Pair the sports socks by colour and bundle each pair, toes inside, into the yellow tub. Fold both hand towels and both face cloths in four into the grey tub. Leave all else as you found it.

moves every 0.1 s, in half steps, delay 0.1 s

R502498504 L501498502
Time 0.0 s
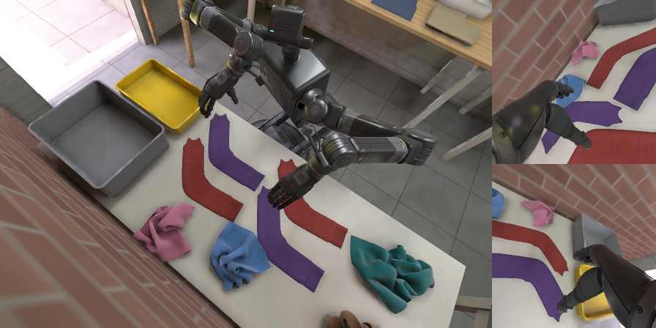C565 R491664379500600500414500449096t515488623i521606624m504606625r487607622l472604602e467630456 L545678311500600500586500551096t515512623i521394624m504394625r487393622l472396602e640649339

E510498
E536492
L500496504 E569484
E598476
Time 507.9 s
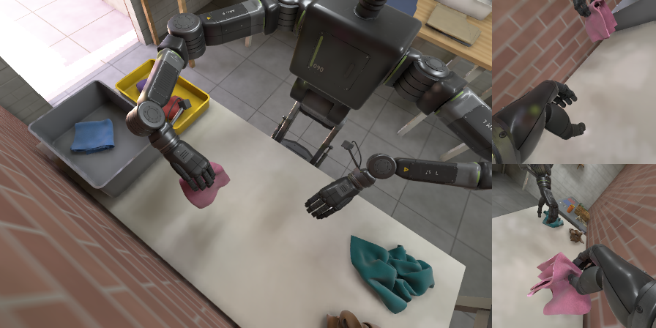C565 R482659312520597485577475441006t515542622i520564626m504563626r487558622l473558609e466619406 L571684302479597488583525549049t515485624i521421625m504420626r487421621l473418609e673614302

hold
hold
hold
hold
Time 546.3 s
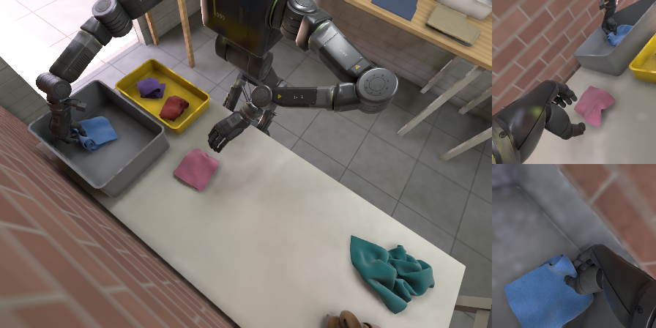C565 R352710371508598518457519412005t521536624i521558626m504555626r488550622l472551609e396637449 L491684358479597488583525550050t515485624i521421625m504420626r487421621l473418609e594614359

R495506494491506505500
R495502494491504505500t495512496i499491497m501496498r500501500l500502500
R496500495491502505500t495504499i500496499m500501499r500506500l500505500
R496498495492502503500t494498500i500500499m500503499r500507500l500507500
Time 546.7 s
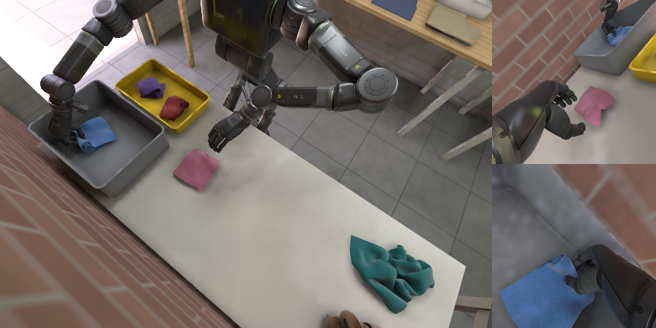C565 R351711369506599511454513412006t521537624i521559626m504556626r488550622l472552609e395639451 L491684358479597488583525550050t515485624i521421625m504420626r487421621l473418609e594614359

R495498497492502503500t494498500m500503499r500508500l500508500
R496496495494502502500t494496500i500502499m500505500r500508500l500506500
R498496497495502504500i500501499r500505500l500506500
R498496497495500504500t497496499i500504499m501506500r500505500l500506500
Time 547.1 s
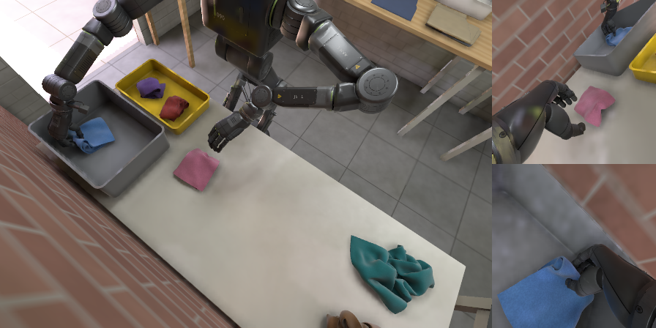C565 R350711368504600507452508413015t515532625i521561625m504562625r488561622l472561609e395640452 L491684358479597488583525550050t515485624i521421625m504420626r487421621l473418609e594614359

R498498497495500504500m500502499l500504500
R498498497494500502500t501496500i500505500m500503500r500505500l500505500
R498498497494502502500m500502500l500504500
R497496500495502504500t502496501i500504501m500504501r500505500l500505500
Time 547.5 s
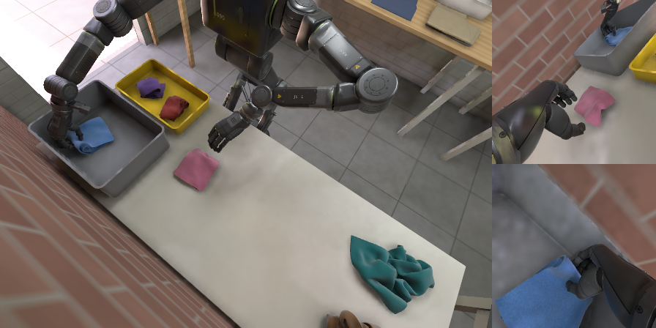C565 R349711366502600503452504413023t514528624i521566625m504566625r488566622l473567609e394640453 L491684358479597488583525550050t515485624i521421625m504420626r487421621l473418609e594614359

R499496498495500504500t501497500m500503500
R499496498494500502500t500496500i500504500m500504500r500504500l500505500
R500494500494502502500t500499500i500501500m500501500r500501500l500502500
R500490500495502504500t500498500i500502500m500502500r500502500l500502500
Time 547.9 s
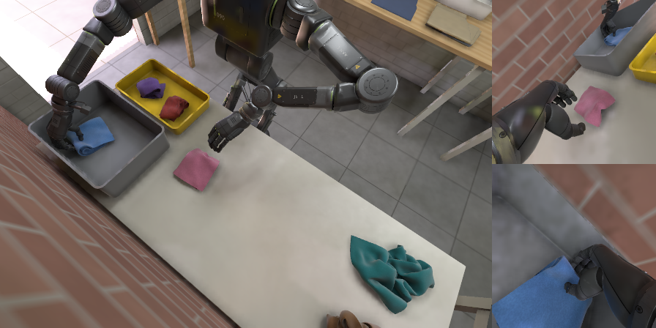C565 R349711366500600499451499413031t515524624i521570625m504570625r488571622l473573609e394641454 L491684358479597488583525550050t515485624i521421625m504420626r487421621l473418609e594614359

R500486500495502504500t500498500i500502500m500502500r500502500l500501500
R500478500494502502500
R500470503495502504500l500501500e484482518
R500466503495502504500l500501500e484478518
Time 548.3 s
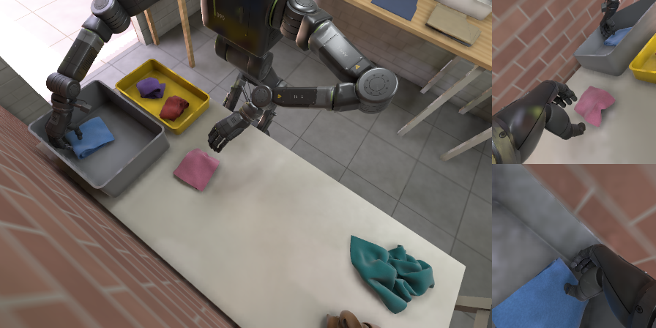C565 R348707365498600496450495414035t515522624i521572625m504572625r488573622l473574609e392640457 L491684358479597488583525550050t515485624i521421625m504420626r487421621l473418609e594614359

R500466503494502502500t500499500m500501500r500501500l500501500
R505464503494500502500
R509462505495500504500i500501500l500501500
R518460506497500502500
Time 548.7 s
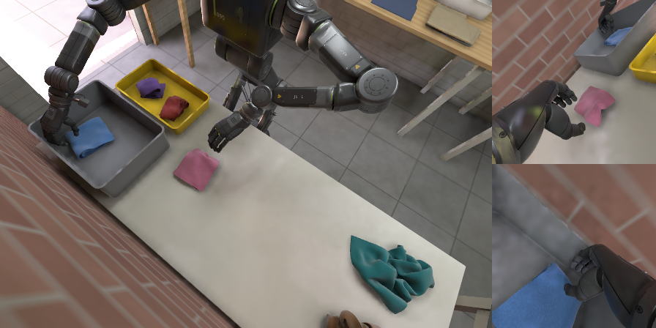C565 R349700365495600492449491414036t515521624i521572625m504573625r488573622l473575609e388636462 L491684358479597488583525550050t515485624i521421625m504420626r487421621l473418609e594614359

R526458507497500502500t500499500
R535454508494500502500
R541452511494500502500m500501500r500501500l500501500
R547448511497500502500
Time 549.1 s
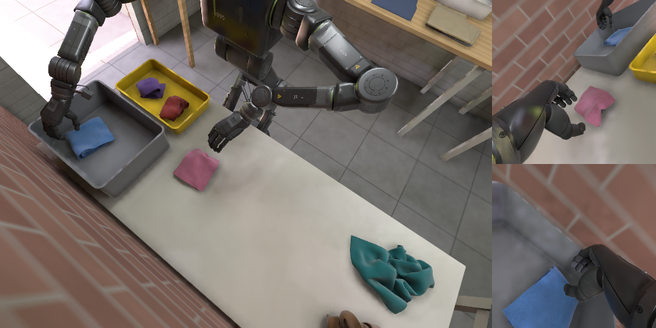C565 R354692366493599488449487415037t515521624i521573625m504573625r488574622l473575609e385632468 L491684358479597488583525550050t515485624i521421625m504420626r487421621l473418609e594614359

R555444512497500502500i500501500
R561442513494500502500t501499500e488476530
R565442515m500501500l500501500
R569438517497498502500t500499500
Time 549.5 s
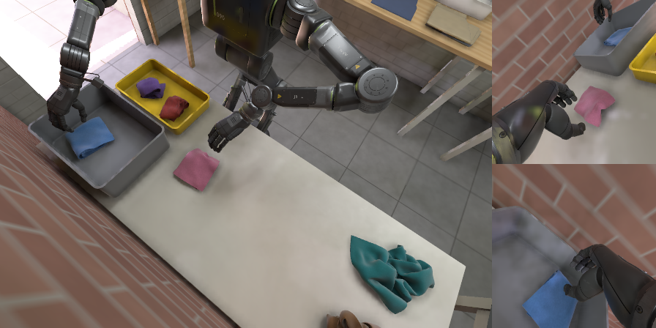C565 R366681369491598485449482416039t515520624i521574625m504574625r488574622l473576609e382629475 L491684358479597488583525550050t515485624i521421625m504420626r487421621l473418609e594614359

R569442517497498502500
R544460511
hold
hold
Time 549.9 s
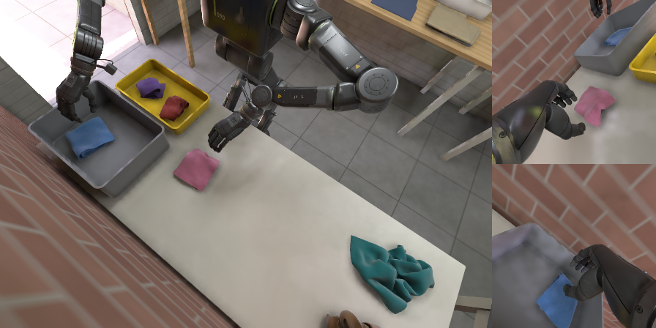C565 R377671372490598483450480416040t515520624i521574625m504575625r488574622l473577609e380625479 L491684358479597488583525550050t515485624i521421625m504420626r487421621l473418609e593614359

R498500501500500500500
hold
hold
R538498503498500501500t500499500i500501500r500501500l500501500 L531494481e543508529
